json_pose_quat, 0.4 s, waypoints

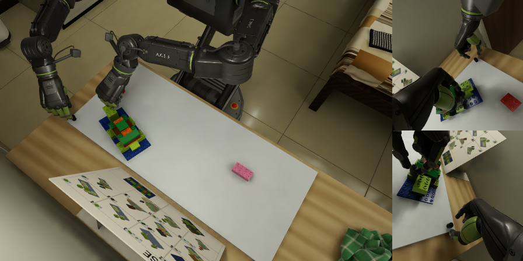R 644 -140 61, 1 0 -100, 62 78 0, 19, tips 15 23 124, 15 70 126, 6 44 74, -10 40 66, -22 39 60. L 542 -15 104, 0 1 -100, -97 23 0, 4, tips 15 -33 124, 17 -58 126, 7 -45 63, -10 -42 56, -22 -42 51. Base. Camera 808 480 877, -39 -25 -89, -58 81 3
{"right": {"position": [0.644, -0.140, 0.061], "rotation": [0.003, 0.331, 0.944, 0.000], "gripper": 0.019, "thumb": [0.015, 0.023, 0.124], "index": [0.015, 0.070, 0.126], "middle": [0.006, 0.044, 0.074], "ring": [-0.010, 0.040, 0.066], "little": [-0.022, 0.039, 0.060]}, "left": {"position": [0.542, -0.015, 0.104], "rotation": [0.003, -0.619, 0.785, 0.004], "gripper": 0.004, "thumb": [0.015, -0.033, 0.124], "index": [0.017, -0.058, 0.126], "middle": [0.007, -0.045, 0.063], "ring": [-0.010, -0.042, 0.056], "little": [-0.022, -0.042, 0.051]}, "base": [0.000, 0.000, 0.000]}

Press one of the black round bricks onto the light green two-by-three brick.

{"right": {"position": [0.643, -0.141, 0.061], "rotation": [0.003, 0.331, 0.944, 0.001], "gripper": 0.018, "middle": [0.005, 0.044, 0.074], "little": [-0.021, 0.039, 0.060]}, "left": {"position": [0.556, -0.021, 0.103], "rotation": [0.006, -0.602, 0.798, 0.003], "gripper": 0.000, "thumb": [0.018, -0.047, 0.120], "index": [0.019, -0.043, 0.120], "ring": [-0.010, -0.042, 0.057]}}
